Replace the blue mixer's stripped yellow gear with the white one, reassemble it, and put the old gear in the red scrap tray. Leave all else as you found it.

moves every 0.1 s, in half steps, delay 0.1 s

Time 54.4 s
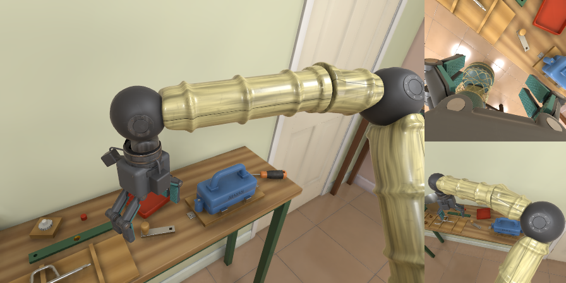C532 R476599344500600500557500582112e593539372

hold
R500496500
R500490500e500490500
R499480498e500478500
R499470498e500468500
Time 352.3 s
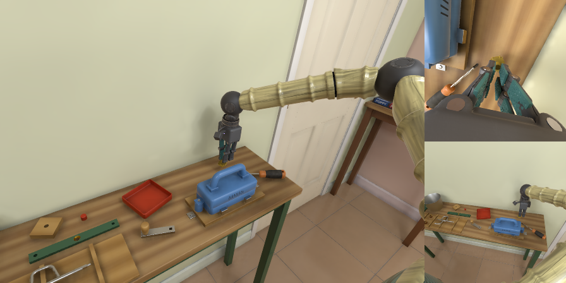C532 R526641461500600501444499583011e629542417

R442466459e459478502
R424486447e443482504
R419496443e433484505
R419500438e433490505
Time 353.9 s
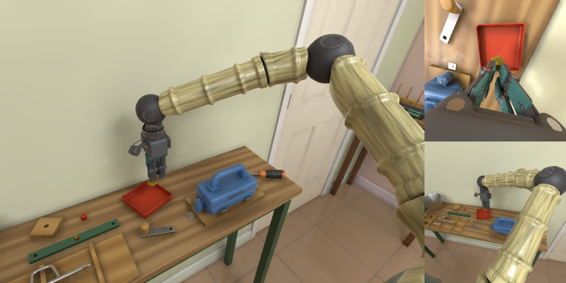C532 R463633416501600501444500583011e574532413

R492530494
R499518498
hold
hold
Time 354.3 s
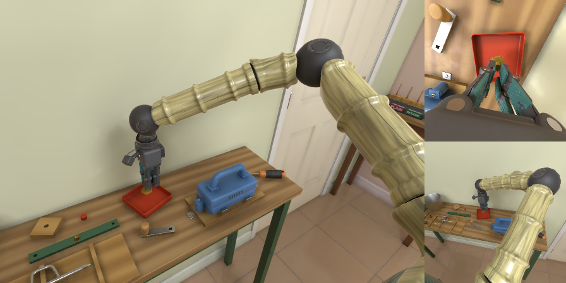C532 R460639414501600501444500583011e570535413

R499498498
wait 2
R500512500
R500524500
R500530500e493520504
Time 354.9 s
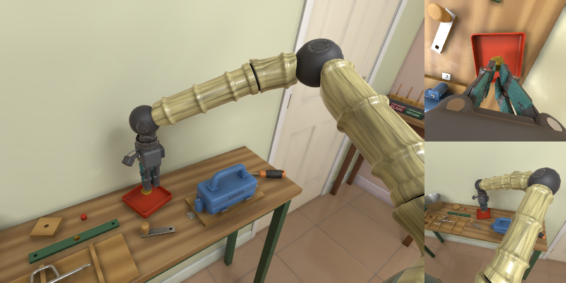C532 R460640413501600501444500583011e569535413

R499526498
R499516498
hold
hold
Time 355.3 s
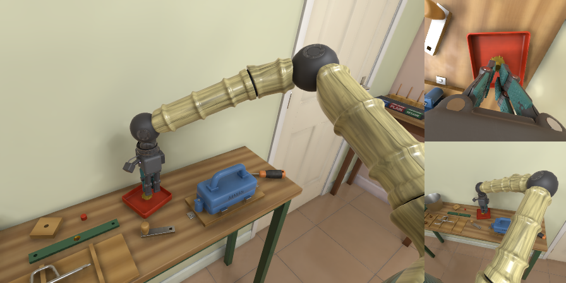C532 R460646413501600501444500583011e568538413

hold
R502502499
R500504500
R500504500
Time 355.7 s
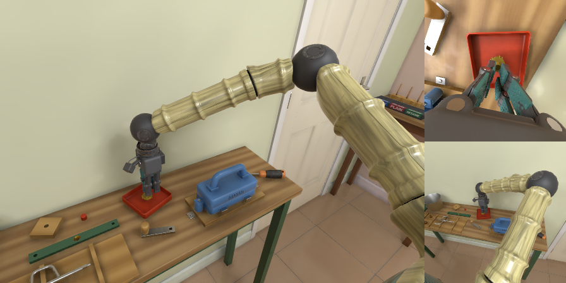C532 R460646413501600501444500583011e568538413

R500504500
R500506500
R499506498
R500500500
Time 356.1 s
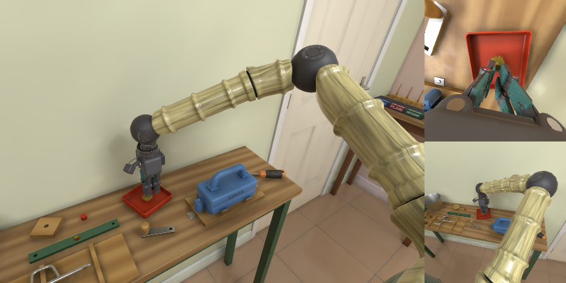C532 R460647413501600501444500583011e568539413

hold
hold
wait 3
R499500498500500500522
hold
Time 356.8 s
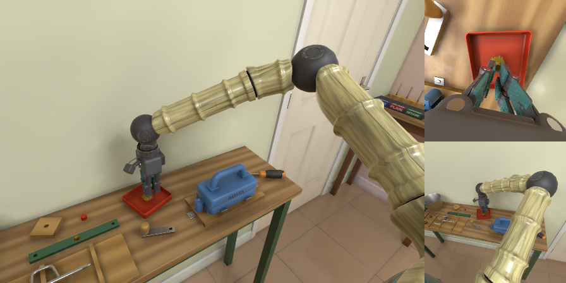C532 R460647414501600501444500583011e568539413

hold
hold
hold
hold
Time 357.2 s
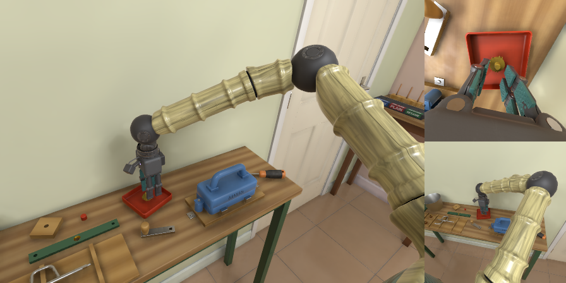C532 R460647413501600501444500583033e568539413

hold
R500480500
R500460500
R499442498
R499432498e515472494
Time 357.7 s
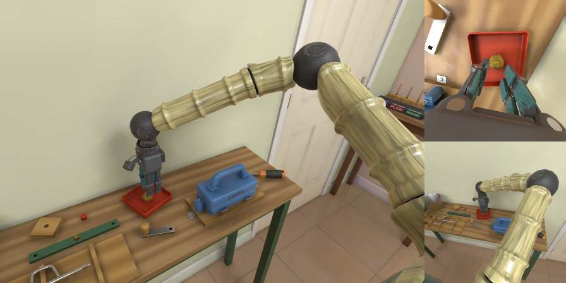C532 R460643414501600501444500583033e569536413

R498426501e517470493
R501426502e514470492
R500424500e514468490
R499430498e512470490
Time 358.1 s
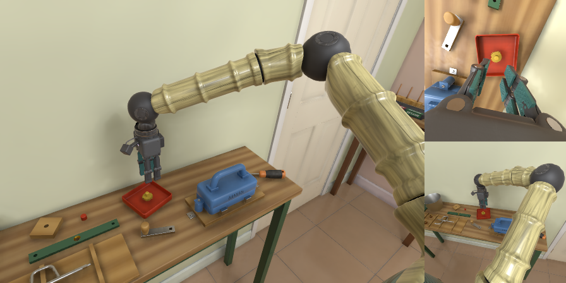C532 R460627414501600501444499583033e572529411

R500444500e508476491
R500462500e505484494
R500480500
hold
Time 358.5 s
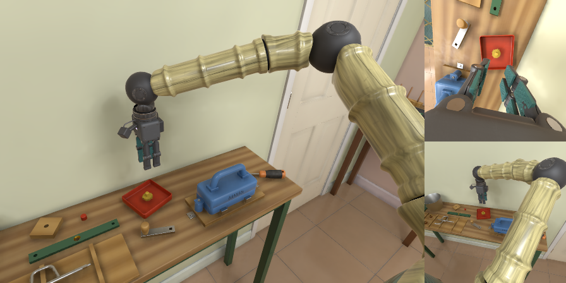C532 R460615413501600501444500583033e575524409

hold
hold
hold
hold
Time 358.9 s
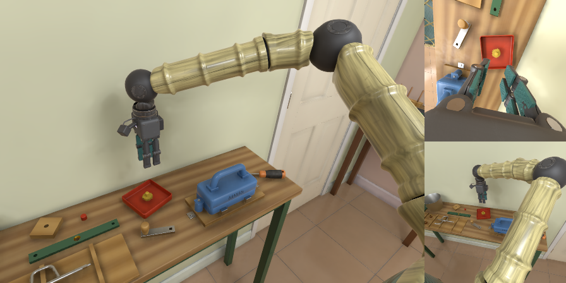C532 R460614413501600501444500583033e575524409

hold
hold
hold
hold
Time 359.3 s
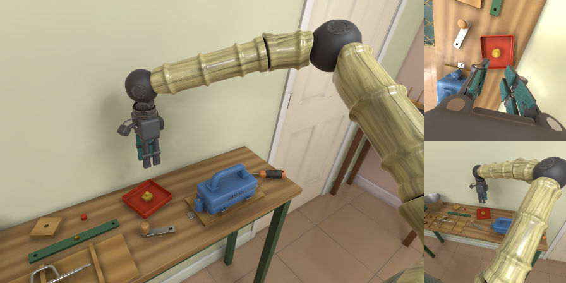C532 R460614413501600501444500583033e575524409

done
